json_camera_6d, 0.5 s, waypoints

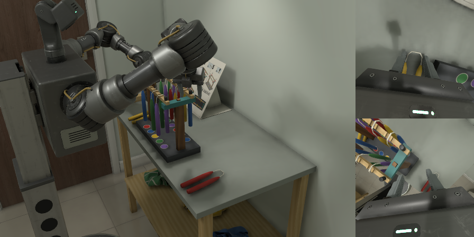R 49 -92 1389, 11 65 75, 97 8 -22, 58. L -99 -50 1916, 27 77 58, 52 39 -76, 43. Base. Camera 904, -4 -87 -48
{"right": {"position": [0.049, -0.092, 1.389], "rotation": [0.200, -0.755, 0.625, 0.973, 0.079, -0.217], "gripper": 0.058}, "left": {"position": [-0.099, -0.050, 1.916], "rotation": [0.808, -0.511, 0.292, 0.521, 0.391, -0.758], "gripper": 0.043}, "base": [0.000, 0.000, 0.000]}

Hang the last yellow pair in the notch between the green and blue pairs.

{"right": {"position": [0.049, -0.092, 1.389], "rotation": [0.200, -0.755, 0.624, 0.973, 0.078, -0.217], "gripper": 0.058}, "left": {"position": [-0.153, -0.124, 1.856], "rotation": [0.850, -0.317, 0.421, 0.522, 0.391, -0.758], "gripper": 0.042}, "base": [0.000, 0.000, 0.000]}
